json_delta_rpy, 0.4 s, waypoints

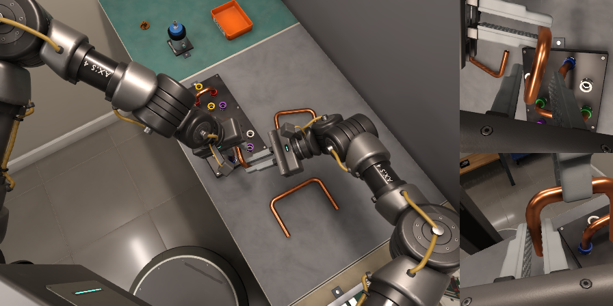R 500 -43 994, -58 69 -44, 76 64 0, 13. L 514 2 1031, 28 -34 -90, -58 69 -44, 30. Base. Camera 271 -113 1745, 30 16 -94, 44 -90 -2

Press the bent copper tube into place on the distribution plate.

{"right": {"position": {"x": -0.2, "y": 0.0, "z": 0.5}, "rotation": {"roll": 0.1, "pitch": 0.0, "yaw": 0.0}, "grip": 0.00}, "left": {"position": {"x": 1.6, "y": -1.8, "z": -6.2}, "rotation": {"roll": 0.0, "pitch": -0.1, "yaw": 0.1}, "grip": 0.00}, "base": {"forward": 0.1, "left": 0.0, "turn_left": 0.0}}
